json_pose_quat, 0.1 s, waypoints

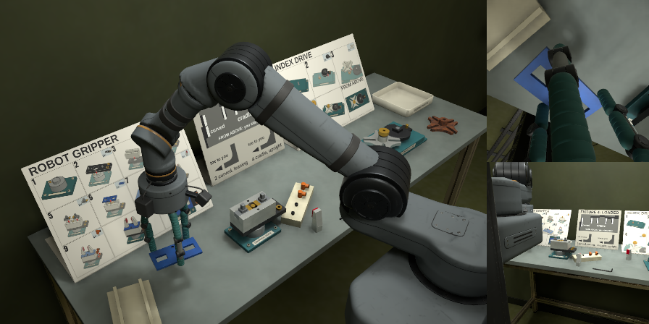R 562 252 110, -5 2 -100, 97 -22 -5, 78. Base. Camera -95 592 884, 61 -52 -59, -65 -76 -1
{"arm": {"position": [0.562, 0.252, 0.110], "rotation": [0.022, -0.781, -0.624, 0.015], "gripper": 0.078}, "base": [0.000, 0.000, 0.000]}

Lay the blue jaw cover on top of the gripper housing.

{"arm": {"position": [0.559, 0.224, 0.112], "rotation": [0.028, -0.773, -0.633, 0.024], "gripper": 0.069}, "base": [-0.001, 0.000, 0.000]}
